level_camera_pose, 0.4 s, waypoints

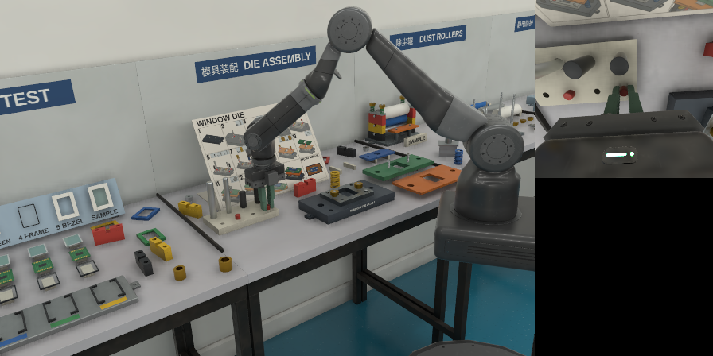R -40 566 1273, 0 100 0, 84 0 54, 14. Base. Camera 600, -2 35 94, 100 7 0
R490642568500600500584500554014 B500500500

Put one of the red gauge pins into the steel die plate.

R491635568500600500584500554000
